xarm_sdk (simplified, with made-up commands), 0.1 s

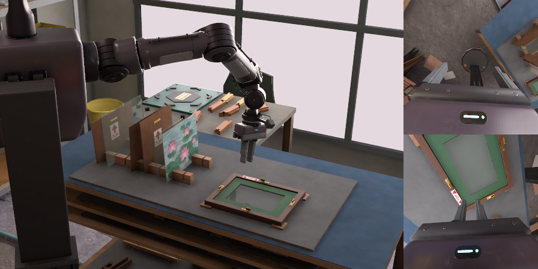R 156 -669 120, -12 15 -98, -40 90 18, 20. L 428 119 443, 0 0 -100, 0 -100 0, 110. Base. Camera -1498 -44 1005, 88 -25 -41, -27 -96 0
right.set_servo_cartesian([156.5, -668.7, 120.0, 169.3, -3.0, -155.2])
right.set_gripper_position(154)
left.set_servo_cartesian([428.1, 118.9, 442.7, -180.0, 0.2, 0.0])
left.set_gripper_position(850)
base.move(0.0, 0.0, 0.0)

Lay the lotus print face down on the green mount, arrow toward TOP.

right.set_servo_cartesian([182.4, -643.2, 138.6, 171.1, -3.6, -164.8])
right.set_gripper_position(146)
left.set_servo_cartesian([428.1, 118.4, 442.8, -180.0, 0.1, 0.0])
